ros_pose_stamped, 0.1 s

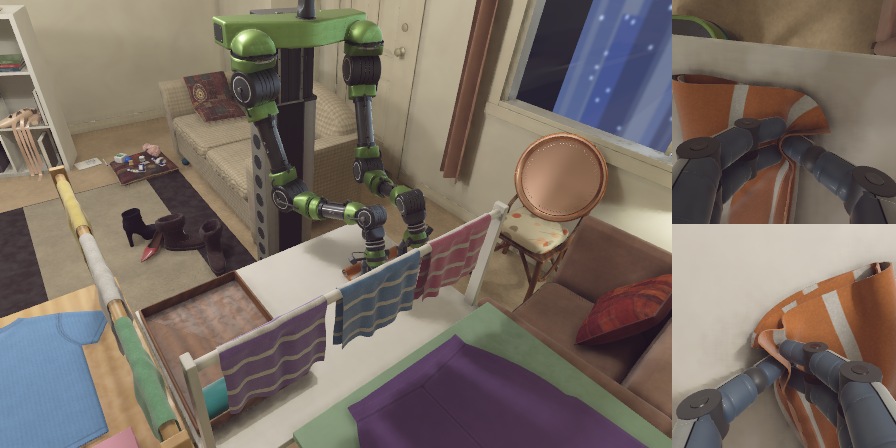R 589 -81 25, -13 4 -99, -95 28 14, 0, tips 0 -8 146, 12 5 147, -12 5 147. L 593 88 28, -17 0 -99, 99 0 -17, 0, tips 0 7 142, 12 -7 145, -12 -8 145. Base. Camera 1311 -816 1004, -63 50 -59, 60 80 5
right_pose: {position: {x: 0.5892, y: -0.0807, z: 0.0254}, orientation: {x: 0.596, y: -0.800, z: -0.056, w: 0.041}}
right_gripper: {position: 0.0000}
right_thumb: {thumb_x: 0.0000, thumb_y: -0.0078, thumb_z: 0.1456}
right_index: {index_x: 0.0115, index_y: 0.0051, index_z: 0.1470}
right_middle: {middle_x: -0.0115, middle_y: 0.0049, middle_z: 0.1473}
left_pose: {position: {x: 0.5926, y: 0.0875, z: 0.0282}, orientation: {x: -0.703, y: -0.706, z: 0.061, w: 0.060}}
left_gripper: {position: 0.0000}
left_thumb: {thumb_x: 0.0000, thumb_y: 0.0071, thumb_z: 0.1425}
left_index: {index_x: 0.0115, index_y: -0.0071, index_z: 0.1448}
left_middle: {middle_x: -0.0115, middle_y: -0.0075, middle_z: 0.1449}
base: {forward: 0.0000, left: 0.0000, turn_left: 0.000}

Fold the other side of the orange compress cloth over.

right_pose: {position: {x: 0.5892, y: -0.0809, z: 0.0251}, orientation: {x: 0.596, y: -0.800, z: -0.056, w: 0.041}}
right_gripper: {position: 0.0176}
right_thumb: {thumb_x: 0.0000, thumb_y: -0.0208, thumb_z: 0.1456}
right_index: {index_x: 0.0115, index_y: 0.0191, index_z: 0.1470}
right_middle: {middle_x: -0.0115, middle_y: 0.0199, middle_z: 0.1472}
left_pose: {position: {x: 0.5926, y: 0.0876, z: 0.0281}, orientation: {x: -0.703, y: -0.706, z: 0.060, w: 0.060}}
left_gripper: {position: 0.0189}
left_thumb: {thumb_x: 0.0000, thumb_y: 0.0211, thumb_z: 0.1455}
left_index: {index_x: 0.0115, index_y: -0.0201, index_z: 0.1468}
left_middle: {middle_x: -0.0115, middle_y: -0.0195, middle_z: 0.1469}
base: {forward: -0.0001, left: -0.0002, turn_left: 0.000}
